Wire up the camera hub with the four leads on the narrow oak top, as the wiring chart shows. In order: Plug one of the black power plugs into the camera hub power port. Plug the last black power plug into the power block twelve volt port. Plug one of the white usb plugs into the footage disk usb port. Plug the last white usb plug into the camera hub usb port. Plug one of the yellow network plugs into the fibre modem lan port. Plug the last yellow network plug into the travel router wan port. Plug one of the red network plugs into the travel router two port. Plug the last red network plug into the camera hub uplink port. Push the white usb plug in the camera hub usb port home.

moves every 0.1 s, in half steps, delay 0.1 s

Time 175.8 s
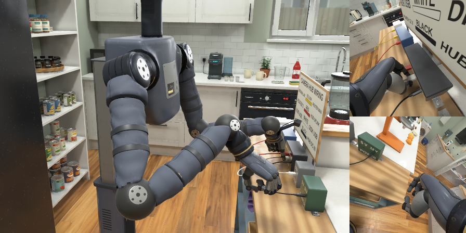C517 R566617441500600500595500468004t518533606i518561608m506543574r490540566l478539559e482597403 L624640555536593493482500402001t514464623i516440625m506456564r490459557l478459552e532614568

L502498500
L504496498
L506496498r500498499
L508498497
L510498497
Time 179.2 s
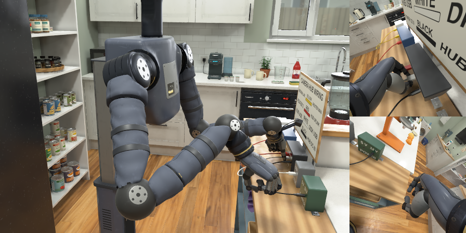C517 R566617441500600500595500468004t518533606i518561608m506543574r490540566l478539559e482596403 L624639554536593494485500401005t514466624i516438626m506455563r490457556l478458551e532614567

L494482504t501501499i499496499
L488464505t501501499e501498512
L486456503i500499500
L486460501t500504500m500501503r500502502l500501502
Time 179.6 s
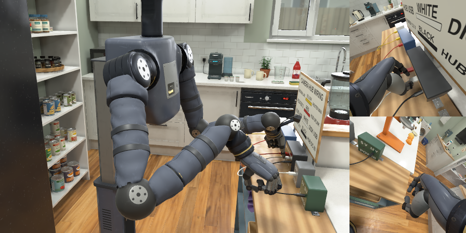C517 R566617441500600500595500468004t518533606i518561608m506543574r490540566l478539559e482596403 L623633555537593494484500401008t515467623i515434625m506455563r490457556l478458551e532614568

L490476501t500504501r500503504l500501503
Lm500501507r500502507l501502506
Lt500502501m500500505l500500504
L502500500m500500503r500500503l500500502
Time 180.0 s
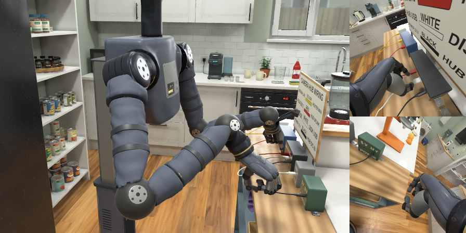C517 R566617441500600500595500468004t518533606i518561608m506543574r490540566l478539559e482596403 L621630555536593494484500401011t515472624i515434625m507456569r490459562l478460556e532614568

L500498500500502500500t501506501i500495500m500500502r500500502l500500502
L494494502500508500500t501514500i500487500m500500502r500500502
L488490507500516502500t500518500i500482500r500500502
L483484513500526506500m500500502r500500502l500500501
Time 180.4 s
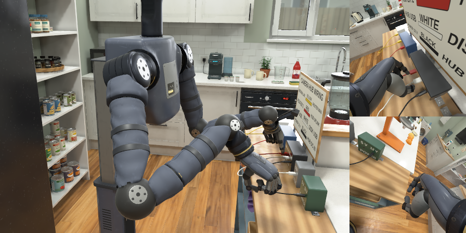C517 R566617441500600500595500468004t518533606i518561608m506543574r490540566l478539559e482596403 L620629556535593492478500402029t515484624i515422625m507456571r490459565l478460558e531614571

L479482515503532508500m500500503l500500501
L479480515503534508500
L479480513502536506500
L479480511504536506500e486492555
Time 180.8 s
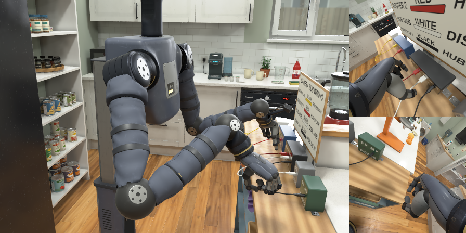C517 R566617441500600500595500468004t518533606i518561608m506543574r490540566l478539559e482596403 L615625558528595486454500411040t515491624i515416625m507456574r490459566l478460559e527613581

L479482513505536508500l501501501e490488557
L479482513505536508500
L481482513504536506500
L481484511504536506500
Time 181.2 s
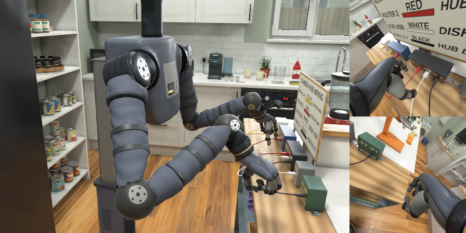C517 R566617441500600500595500468004t518533606i518561608m506543574r490540566l478539559e482596403 L611621561519597483432500426040t515491624i515415625m507456574r490460566l479461560e525611592

L481484511504536506500
L481484511506536506500
L481484511506536504500
L481484511506534504500
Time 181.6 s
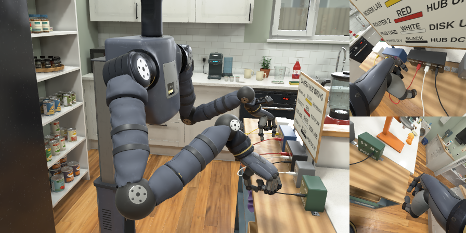C517 R566617441500600500595500468004t518533606i518561608m506543574r490540566l478539559e482596403 L606618563511598484415500447040t515491624i515415625m507456574r490460566l479461560e522607602

L479486511506534504500
L481488511506536504500e487470553
L481488511506536504500
L481490511506536504500
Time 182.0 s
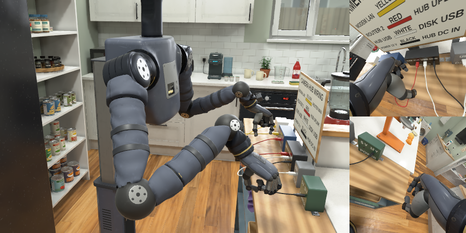C517 R566617441500600500595500468004t518533606i518561608m506543574r490540566l478539559e482597403 L601615566503599488403500474040t515491624i515415625m507456574r490460566l479461560e519601613

L481490509506536502500
L481492509508536501500
L479494509508536501500
L479496509506536500500
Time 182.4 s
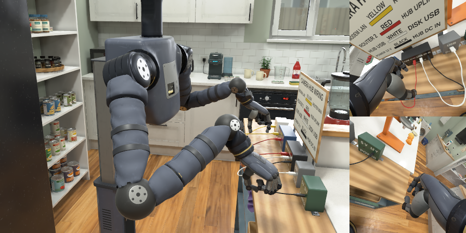C517 R566617441500600500595500468004t518533606i518561608m506543574r490540566l478539559e482597403 L597613568500600492400500498040t515491624i515415625m507456574r490460566l479461560e516594621

L479498509506534500500
L479502511508534499500
L481504509508534499500
L484506507506526498500
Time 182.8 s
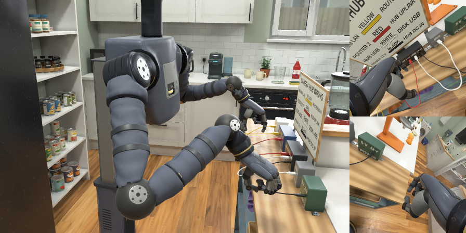C517 R566617441500600500595500468004t518533606i518561608m506543574r490540566l478539559e482597403 L592614571499600499403500526040t515491624i515415625m507456574r490460566l479461560e511587628

L488508505502518498500
L494504502500510500500
L498502502
hold
